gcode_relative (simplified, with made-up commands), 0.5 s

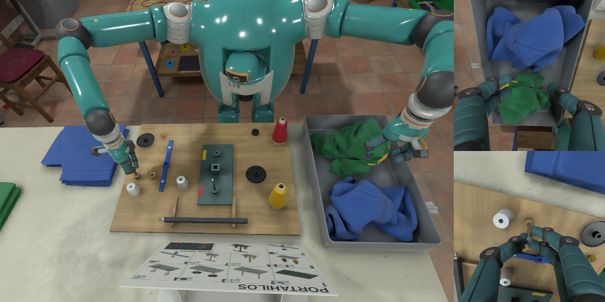R 457 -398 904, 1 -1 -100, -96 -28 -1, 0, tips 0 -8 145, 12 10 147, -12 4 145. L 499 369 1037, 0 0 -100, 0 -100 0, 58, tips 0 38 145, 12 -37 147, -12 -37 147. Base. Camera 877 -9 1622, -56 -7 -83, -4 100 -6

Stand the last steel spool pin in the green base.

T1 G91 G1 X-7.2 Y21.8 Z31.6 A0.0 B-0.1 C-0.3 S0.0
T2 G91 G1 X0.0 Y0.0 Z0.0 A0.0 B0.0 C0.0 S58.2
